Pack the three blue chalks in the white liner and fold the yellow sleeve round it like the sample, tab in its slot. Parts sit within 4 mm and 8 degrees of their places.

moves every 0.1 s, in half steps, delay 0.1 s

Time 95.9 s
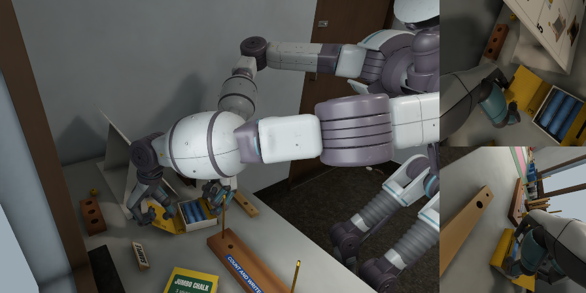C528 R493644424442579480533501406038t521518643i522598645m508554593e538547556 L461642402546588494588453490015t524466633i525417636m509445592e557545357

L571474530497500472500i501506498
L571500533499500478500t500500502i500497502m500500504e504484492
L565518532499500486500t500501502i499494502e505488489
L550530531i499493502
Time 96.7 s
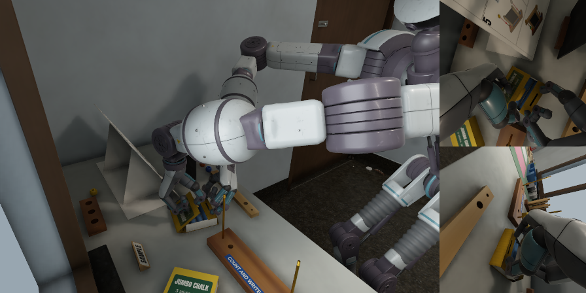C528 R493644424442579480534500406038t522518643i522598645m508554593e538546557 L482641414561579492578438491012t524464633i526418635m509445593e558540355

R527488510 L470522507503500518500i500500501
R523492508t501499500 L484514505502500513500
R508498504t499500500
Rt497501500
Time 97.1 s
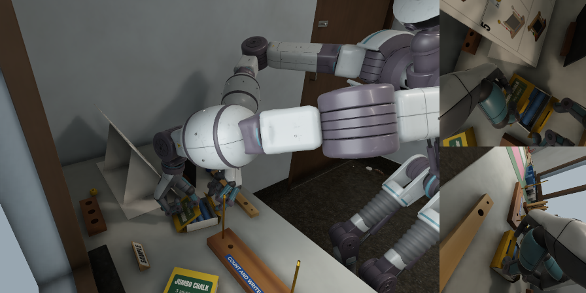C528 R497642426442579479534499406040t527516644i522598645m508554593e540547560 L477645416553585493584447490012t524464633i526419635m509445593e558542355

R499504498500500500500t496501500 L499504498
Rt496501499
Rt497501499 Li500499500
hold
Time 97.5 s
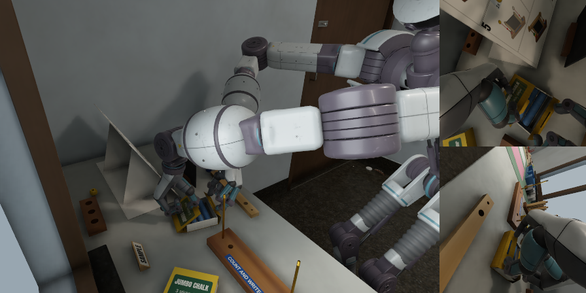C528 R497642426442579479533499406039t523517644i522598645m508554593e540547561 L477645416552585493584447490012t524464633i526419636m509445593e558542355

hold
R502500499
R503500500t501500500 Li499500500
hold
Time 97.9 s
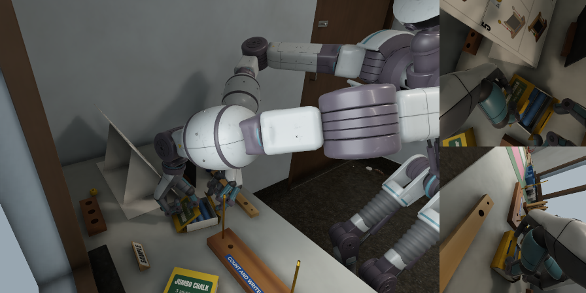C528 R497642426442579479533499406038t522518643i522598645m508554593e540547561 L477645416552585493584447490012t524464633i526419635m509445593e558542355

hold
hold
R516502505 L499502506500500507500t500504500i499496500
R533506511 L495504511501500514500t500508500i499491500e504482492
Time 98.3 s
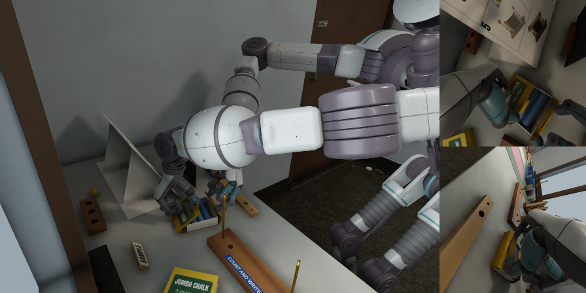C528 R498642426442579479534499406038t523518643i522598645m508554593e540547561 L477646416552585493584447490012t524464633i526419635m509445593e558542355

R538516515 L493504510501500514500t500510500i498486500
R534522512 L488502504501500512500t499511504i498487504
R523528508 L479498488501500509500t498515512i498492509
R512530503 L472494476t498515513i498495510
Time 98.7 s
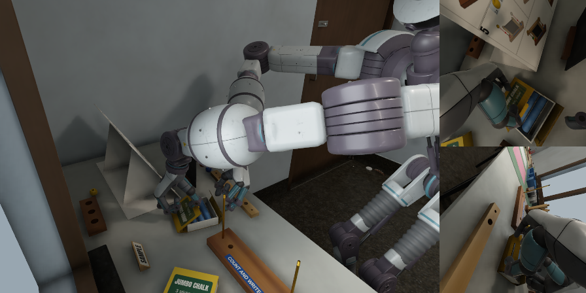C528 R504644428442579479533499406038t523518643i522598645m508554593e543553566 L475646418544589494589455490028t524474634i524406636m509445593e558540354

R500526500 L472502478500500490500t498512510
R493516498 L479514491497500475500t499506504
R492508499 L488518504496500471500t498501501
R494504499 L495512506497500475500
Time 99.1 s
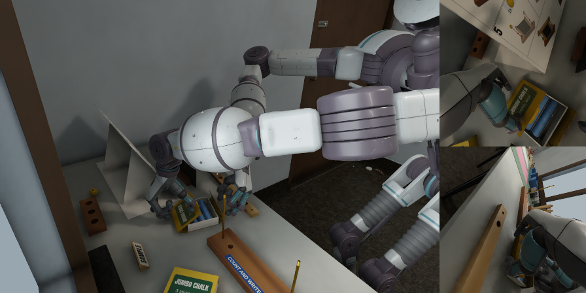C528 R505649428442579479533499406038t523518643i522598645m508554593e544558566 L470646414550586494586450490046t522489647i522401646m509445593e557545358

R497500500 L500504503497500485500t497496498
R499498498 L506502501t499496498
R497500500 L511502502t500495498i500499501
R496500498 L511502502t502496499e502486493
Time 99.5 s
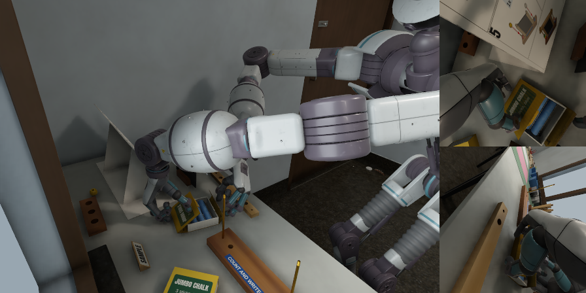C528 R504649428442579479533499406038t523518643i522598645m508554593e543557565 L470647415560580492579440491043t519486646i522401646m509445593e554550366

R496502498 L510498503500500497500t502497499
L511494505t502498499
R497502500 L512490506500500493500
R494498499 L511486505499500491500t502500500
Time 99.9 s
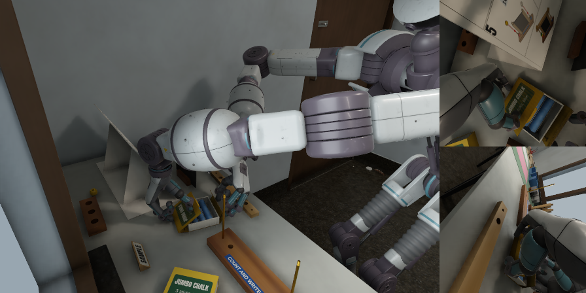C528 R504650428442579479533499406038t523518643i522598645m508554593e543557565 L472647415561579492579439491039t521482644i522400647m509445593e554548365

R490498497 L513488508499500488500t501501501
R486500495 L518490507499500491500
R482500493 L519494509499500491500t500501501
R480500493 L518496507i500502499
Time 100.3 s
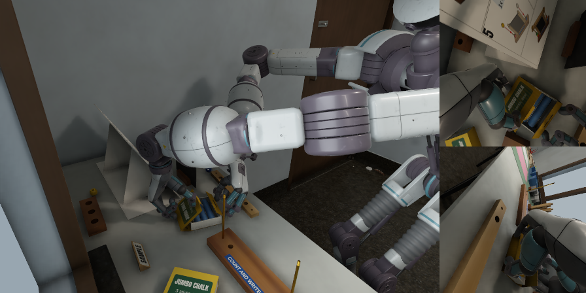C528 R502649427442579479534499406038t523518643i523598645m508554593e542556564 L475644416565575492575434492040t522482645i522399647m509445593e554548367

R478500494t498500500 L515502507i501505499
R476500495i499500500 Li501509500
R478502496t495499500 L509508506501502494500i502512500
R480502497i498500500 Li502515500
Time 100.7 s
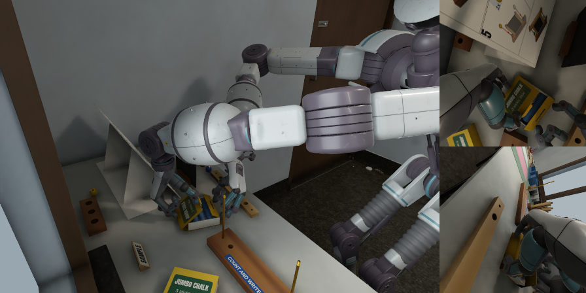C528 R501649426443579479533499406038t526518643i523598645m508554593e541555562 L476643417566575492575434493044t522483645i521392646m509445593e554546366

Rt493499501 Li502517500
Li502518500
Rt492499501 Li503519499
Rt491499501i498500501 Li503518499
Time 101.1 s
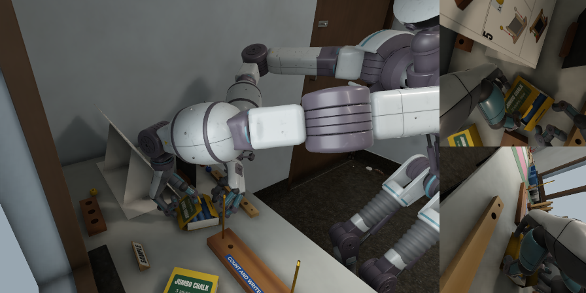C528 R500649426443579479533499406038t526518643i523598644m508554593e541555561 L476642417565575492575434493043t522483645i521395646m509445593e554546367

Rt490498501 Li502516499
hold
Li501508500
Rt490498500 Li501507501
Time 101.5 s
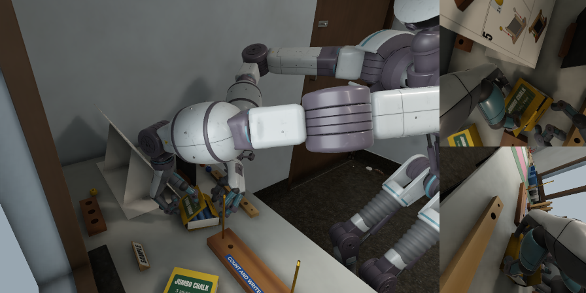C528 R500649426443579479533499406037t525518643i522598645m508554593e541555562 L476642417566575492575434493037t522483645i523406645m509445593e554546367

Li500504501
Li500502501
Rt495499500 Li500502500
L507504502i500503500
